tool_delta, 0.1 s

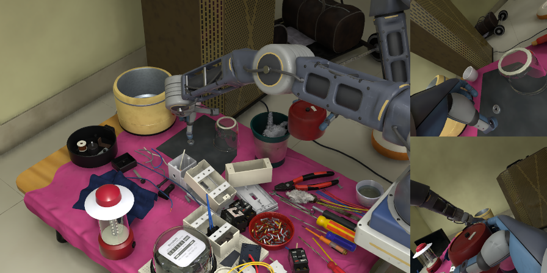R 224 828 1083, -85 17 -49, -51 -5 86, 81, tips 12 -10 103, 17 86 105, 3 85 106, -11 84 102. L -65 982 1235, 0 100 0, -2 0 -100, 30, tips 13 -8 105, 13 -65 91, 5 -36 62, -8 -34 55. Camera 1300, -2 63 77, 100 2 0

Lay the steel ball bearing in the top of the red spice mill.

R501500500500500500488t499527502i499476503m501488500r500492501 L500499516t499500487i500503501m500500501r500500500
